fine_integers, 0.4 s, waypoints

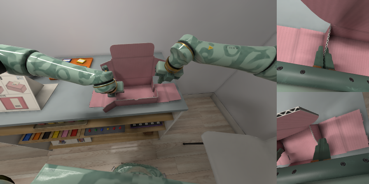R 548 -72 93, 25 21 -95, 7 -98 -20, 0. L 506 167 28, 48 7 -87, 16 -99 1, 2. Base. Head 6 52. Camera 185 7 446, 62 6 -78, 10 -100 0
54751,-7239,9254,-29123,-590,-3842,0,50629,16676,2825,-30020,-2485,-7832,205,0,0,0,989,9014

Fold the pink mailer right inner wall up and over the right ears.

55791,-16444,8477,-27954,1220,-1106,45,50579,16820,2595,-30779,-2752,-8028,0,-6,-1,0,1005,9011
